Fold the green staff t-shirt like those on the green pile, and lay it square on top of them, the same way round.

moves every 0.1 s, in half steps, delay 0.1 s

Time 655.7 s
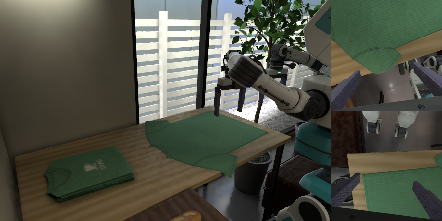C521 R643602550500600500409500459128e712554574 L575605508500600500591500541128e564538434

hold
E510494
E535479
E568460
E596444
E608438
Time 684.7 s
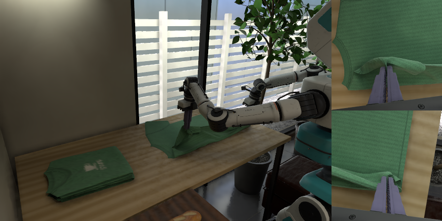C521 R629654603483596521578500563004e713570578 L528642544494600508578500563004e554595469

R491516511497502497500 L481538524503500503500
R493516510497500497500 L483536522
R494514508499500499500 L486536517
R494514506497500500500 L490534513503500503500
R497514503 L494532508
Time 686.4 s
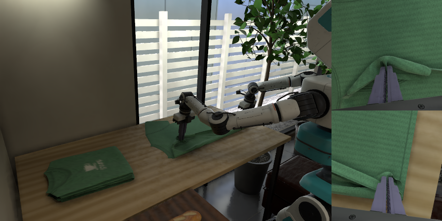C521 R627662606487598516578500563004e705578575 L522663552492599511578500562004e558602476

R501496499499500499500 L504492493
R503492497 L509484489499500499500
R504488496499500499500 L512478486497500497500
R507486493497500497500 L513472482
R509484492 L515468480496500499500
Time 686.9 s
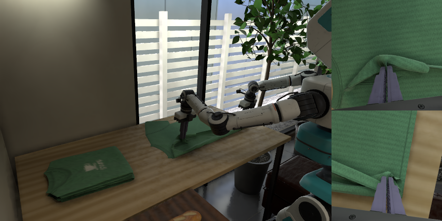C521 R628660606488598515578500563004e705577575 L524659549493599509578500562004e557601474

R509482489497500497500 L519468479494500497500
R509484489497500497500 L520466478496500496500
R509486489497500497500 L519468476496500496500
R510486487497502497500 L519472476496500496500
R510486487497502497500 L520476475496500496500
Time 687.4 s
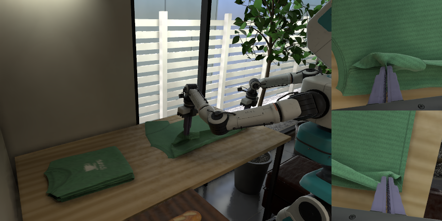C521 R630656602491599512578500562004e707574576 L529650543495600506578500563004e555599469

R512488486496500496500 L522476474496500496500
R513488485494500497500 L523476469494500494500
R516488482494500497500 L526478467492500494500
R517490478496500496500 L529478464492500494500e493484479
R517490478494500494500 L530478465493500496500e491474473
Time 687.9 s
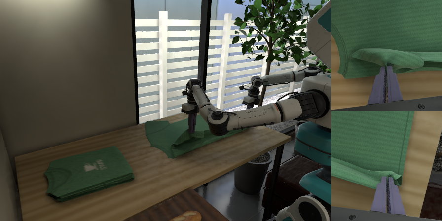C521 R634653598494599508578500562004e710571577 L536643535499600501578500562004e554597464

R517492481493500496500 L526480467494500494500e490472479
R516492482494500497500 L523484469493500493500e493476481
R513496485496500496500 L519488476493500493500e496484493
R509498489496500496500 L513492485493500493500e499492501
R501500496496500496500 L504502496492500494500e500494511
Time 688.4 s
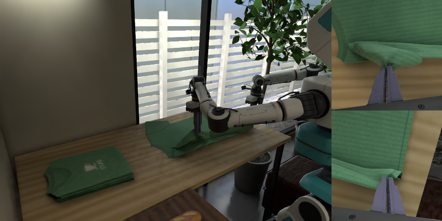C521 R638651593498600504578500562004e712569578 L543639527504600495578500562004e552591459

R499504501 L497510506493500496500
R496508504499500499500 L490516513494500494500e501494524
R494508508499500499500 L486522517494500494500e501490530
R493510510 L481526521494500497500
R493510510499500499500 L483530522494500497500
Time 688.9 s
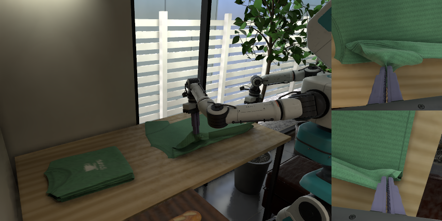C521 R637652594500600501578499562004e709571577 L540643529510599488578500563004e552589464

R493510510 L483530522494500497500
R494512508499500499500 L484528521494500497500
R494510508 L486526517496500499500
R493508507 L487524515499500499500
R496510507 L487524515499500499500
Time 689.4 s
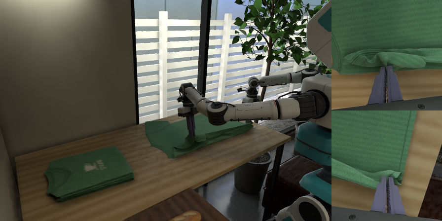C521 R635655596501600500578499562004e705574575 L536650534514598483578500563004e555591476

R496510507 L487524515497500497500
R494510506 L490522515496500499500
R496508504 L491522511497500500500
R497508506 L493520510499500499500
R497506506 L493516510499500499500
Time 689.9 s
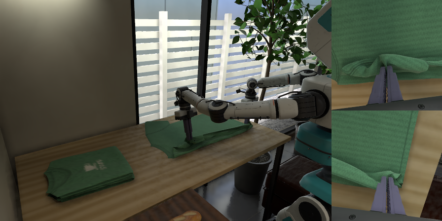C521 R634657598501600500578499562004e703576574 L533657538516597480578500563004e558592485

R497506503 L493514507
R499504501 L494512506499500501500
R499504501 L496510504497500500500
L499506504
L499504501
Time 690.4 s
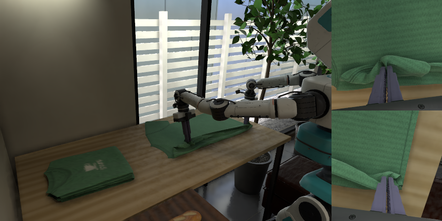C521 R633659599501600500578499562004e702577573 L532660540517596478578500563004e561592491

R500500500
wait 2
L500498500
R501498499 L501492499
R501496499 L503484494503500500500
R503492497501500501500 L506474492504500501500
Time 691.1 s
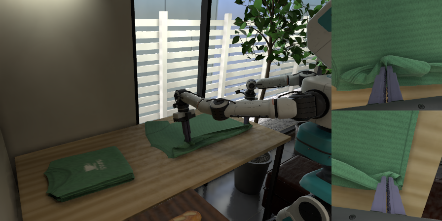C521 R633659599501600500578499562004e702577573 L532660540516596478578501563004e561592491

R503488494503500503500 L509466489504500501500
R503488494 L512460486504500501500
R504488493500500503500 L513458482504500501500
R504488490500500503500 L516460479504500501500
R506488492503500503500 L517464478503500503500
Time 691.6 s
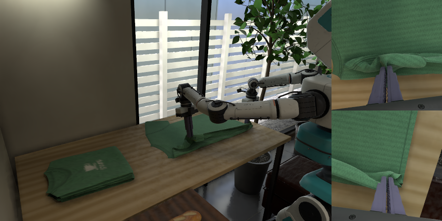C521 R634656597499600502578500562004e706574575 L534650537514598483578500563004e556591480

R506490492 L517468478504500504500e485484456
R506490492501500501500 L519470476506500503500e485480453
R506492492503500503500 L520470475507500502500e487478452
R507492490504500504500 L520472472506500503500
R509494489503500503500 L523474469507500504500
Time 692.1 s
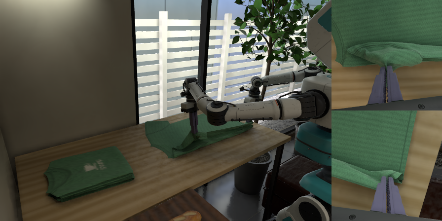C521 R635653595496600504578500563004e710571577 L540641530510599488578500562004e552587467

R507492487503500503500 L526476467508500506500
R507492487503500503500 L526478464507500504500
R509494486503500503500e517482503 L526478464507500504500
R509496486503500503500e517484503 L528482465507500504500
R509496486503500503500 L529488464507500504500
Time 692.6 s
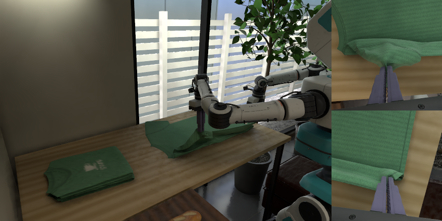C521 R638651591493599507578501563004e715568579 L546634521504600495578500562004e551584451

R509498486503500503500 L526492464507500504500
R510500487504500501500 L525498465506500503500
R507502487504500501500 L526504467506500503500
R506502486503502503500 L525508468506500503500
R507504487503502503500 L523514466506500503500
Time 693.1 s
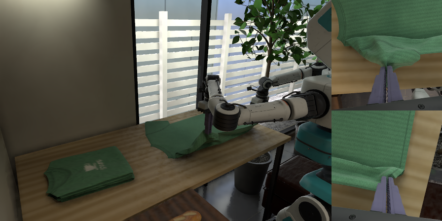C521 R640651588491599511578500563004e719566579 L554633511499600502578500562004e553578436

R510506487503500503500 L522518468504500504500
R507508487503498503500 L520520469503500503500
R506508489503500503500 L519520473504500501500
R506508492 L515520478504500501500
R504506493501500501500 L513518482503500503500
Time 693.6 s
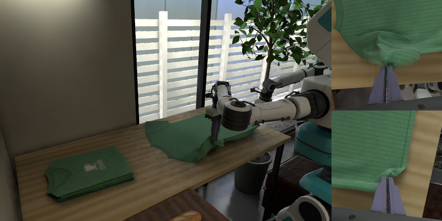C521 R642653584488598514578501562004e722565580 L560638503495600507578500562004e558572423

R503506494501500501500 L510514487
R503504494 L507512490
hold
R500502500
hold
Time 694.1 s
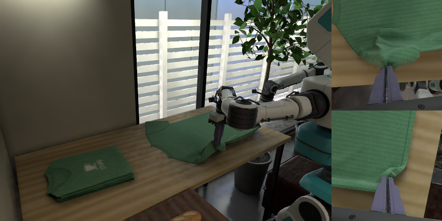C521 R643654583487598515578501562004e723566580 L562641499494600508578500562004e560570419

hold
L500500500
hold
L499500501
R499498501 L496496504
R496496501 L493492510
R493494504499500499500 L487488515497500497500
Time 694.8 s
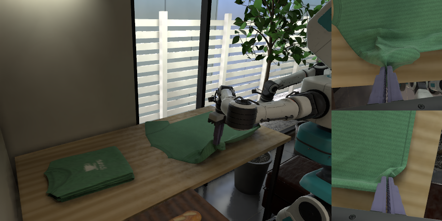C521 R643654583487598515578501562004e723566580 L562641500494600508578500562004e559570420

R491494505 L483486519496500496500
R490496507497500497500 L478486524496500496500
R491494508497500497500 L477486528494500497500
R490494507497500497500 L475488529494500497500
R489496508497500497500 L474490528494500497500
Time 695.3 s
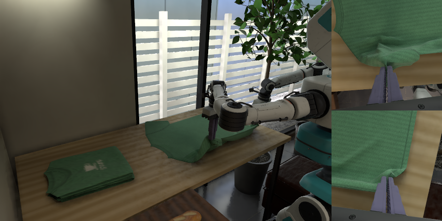C521 R640652585489599513578500562004e720566580 L556637506498600503578499562004e556575428

R489498508497500497500 L474492528494500497500
R490498510497500497500 L475494529494500497500
R490498510497500497500 L475498529494502497500
R489498508497500497500 L477500528493500496500
R489500508497500497500 L474504528493500496500
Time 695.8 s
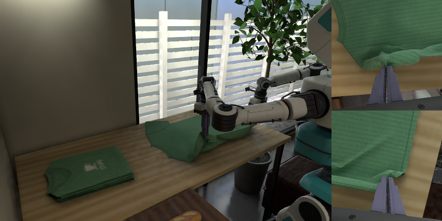C521 R637651587492599510578500563004e716567579 L549636514502600498578500562004e552581441

R489502508497500497500 L474508528493500496500
R487504510497500497500 L475510529493500496500
R489504508496500496500 L475512529493500496500
R490502510 L474516528492500494500
R488502511496500499500 L475518526492500494500
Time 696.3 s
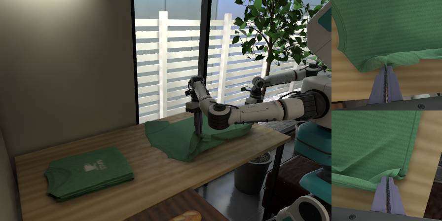C521 R634652589496600506578499563004e711569577 L542638522508599490578500562004e551586455

R490504510496500499500 L477518525493500496500
R489506508497500497500 L477518525494500497500
R490504510497500497500 L480520522493500496500
R491504508497500497500 L481522524493500496500
R491506508497502497500 L481524524494500497500
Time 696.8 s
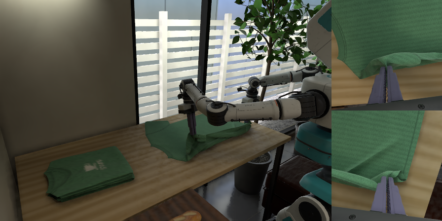C521 R631653592498600503578500563004e705572575 L536643529514597483578500562004e553589469

R491508508497502497500 L483524522494500497500
R491508508497500497500 L483526519496502496500
R493508507497500497500 L484528518496502496500
R494508506 L487528515494500497500
R494510506499500499500 L488526514496500499500
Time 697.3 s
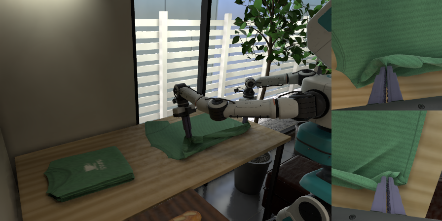C521 R629655594501600500578500562004e699575572 L532651534519595477578499562004e557589484

R496510507 L491524511497500500500
R496508504499500499500 L493522510497500500500
R499506504 L494518508
R499506504 L496516507
L497512503499500499500
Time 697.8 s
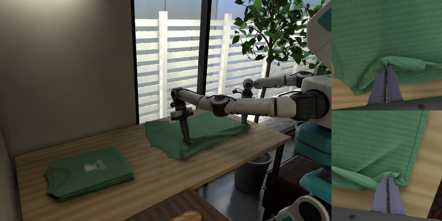C521 R628658596502600499578499562004e696577570 L530657537520595475578500562004e562589495

R499504501 L497508500
hold
hold
hold
hold
L501500501500500500514
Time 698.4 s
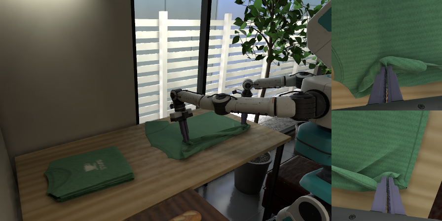C521 R628658596502600499578499562004e695578569 L529658537521594474578500562004e565589498

R500500500499500499500 L500500500500500500511
hold
hold
L500500500500500500512
hold
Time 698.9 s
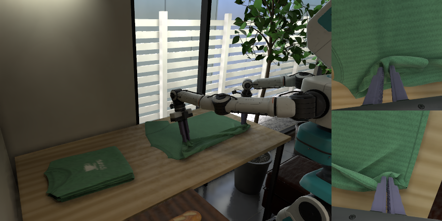C521 R628658596503600498578499562004e694578569 L529658537521594474578500562015e565589498

hold
hold
hold
hold
L501500501500500500515
hold
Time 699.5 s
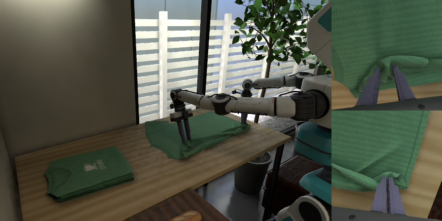C521 R628658596502600498578499562004e695578569 L529658537521594474578500562030e565589498

L500500500
hold
L500500500500500500505
hold
hold
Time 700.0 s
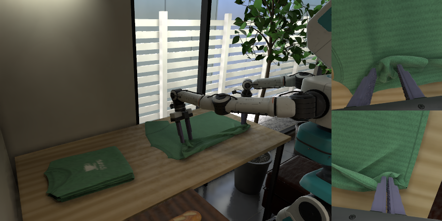C521 R628658596502600498578499562004e695578569 L529658537521594474578500562050e565589498

R501500501 L499494501501500501500
R503500503 L499488501504500504500
R504498504 L497482500508500506500
R507498504499500501500 L499476499508500506500
R508500506 L500472500508500506500
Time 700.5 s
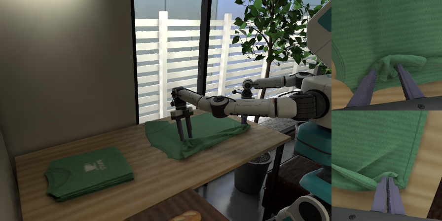C521 R628658597502600498578499562004e695578569 L529655537518596478578500562050e561590492

R508502509 L501470501510500507500
R508500509 L500470500510500507500
R508500509 L499470501510500507500e485490464
R508500509 L499468501510500507500e486488466
R508500509499500499500 L500468500511500509500e487492463
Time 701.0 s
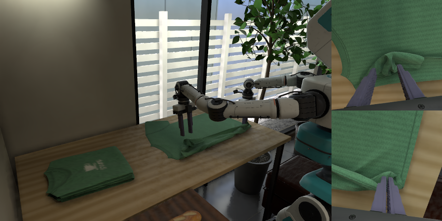C521 R631658599502600497578500562004e697578571 L529647538510599487579500562050e556589481

R507500507 L501468499510498507500e489492466
R504500504 L501472499508498506500
R504500504 L500478500507500504500
R504500504 L500486500506500503500
L500492500
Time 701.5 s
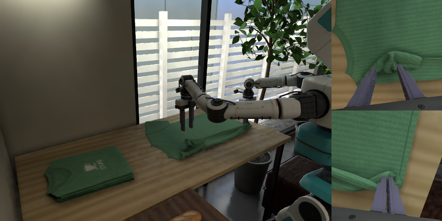C521 R632658600502600497578500562004e698578571 L529639538503600495578500563050e553586472

hold
hold
hold
R500500500500500500514
R504500501500500500511
R507500504500500500526
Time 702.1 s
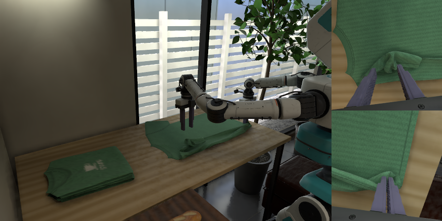C521 R633658600502600497578500562005e698578571 L529639538503600496578500563050e553586471

R508500509
R508500509500500500527
R508500506
R508500506500500500523
hold
